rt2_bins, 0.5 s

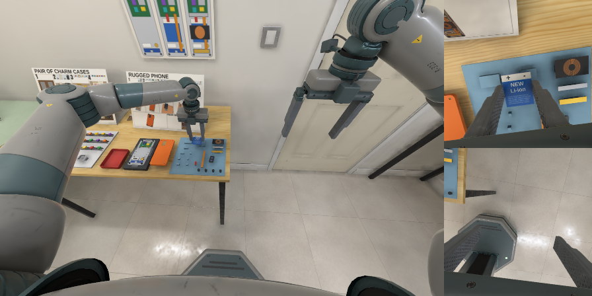R 467 -236 1088, 0 0 -100, 0 -100 0, 128. L 664 156 852, 0 0 -100, 0 -100 0, 49. Base. Camera 135 2 1382, 66 3 -75, 5 -100 0

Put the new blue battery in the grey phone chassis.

0 128 128 128 128 128 128 0 101 215 141 128 128 129 162 128 128 128
